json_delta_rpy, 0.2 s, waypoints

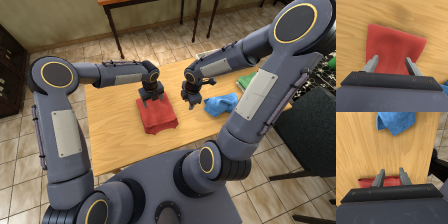R 370 -250 93, 1 -1 -100, -100 0 -1, 40. L 460 -89 59, 0 0 -100, 16 -99 0, 78. Base. Camera 35 -23 725, 45 -16 -88, -33 -94 0

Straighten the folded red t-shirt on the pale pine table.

{"right": {"position": {"x": -0.4, "y": 1.8, "z": -0.8}}, "left": {"position": {"x": -11.6, "y": 12.1, "z": 7.3}, "rotation": {"roll": 0.1, "pitch": 0.0, "yaw": 9.0}, "grip": 0.67}}
